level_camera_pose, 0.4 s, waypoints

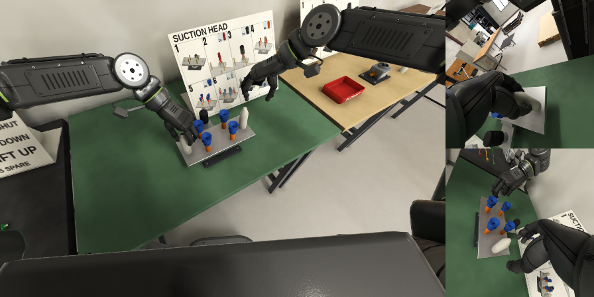R 101 322 389, 0 100 0, -98 0 18, 46, tips 12 10 104, 20 69 106, 5 69 105, -8 34 56, -18 33 50. L -113 387 283, 0 100 0, -92 0 38, 23, tips 18 -23 104, 19 -61 105, 4 -57 105, -8 -33 49, -18 -34 45. Base. Camera 509, 0 84 54, 100 0 0
R525581347500600500402500518046t500500500i500500500m500500500r500500500l500500500 L472597321500600500408500538023t500500500i500500500m500500500r500500500l500500500 B500500500

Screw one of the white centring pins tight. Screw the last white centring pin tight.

R541572351500600500401500516060t500494500i500507500m500507500 L472592321500600500408500538036t496508500i501496500m501493500r500500502l501501502
